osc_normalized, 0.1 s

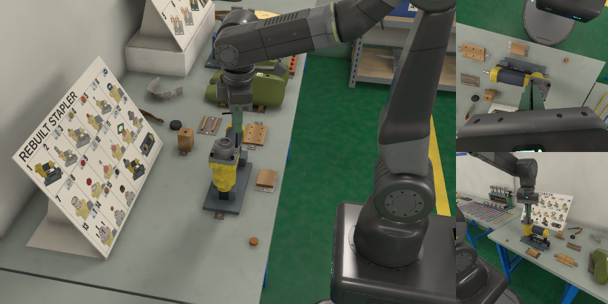R 423 -82 1017, 0 0 -100, -32 95 0, 3. Base. Camera 261 821 1673, 15 -77 -62, -98 -20 1

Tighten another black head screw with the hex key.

[0.000, 0.000, 0.024, 0.001, -0.003, 0.058, 1.00, 0.000, 0.000, 0.000]
